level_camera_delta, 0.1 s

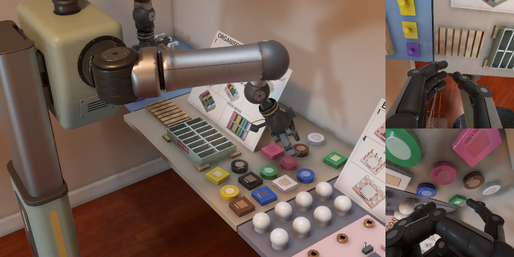R 297 940 1326, 55 83 -3, 17 -8 98, 59, tips 0 -36 140, 23 -39 43, 0 41 147, -23 -40 40. L -184 853 1661, 0 100 0, 54 0 -84, 10, tips 0 15 145, 23 -13 147, 0 -13 147, -23 -13 146. Base. Camera 1020, -2 55 84, 100 3 0

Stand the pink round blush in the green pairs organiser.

R498503500500499500501t500499500i500531479m500500500r500531480 L500500500500500500499t500499500i500500500m500500500r500500500 B500500500
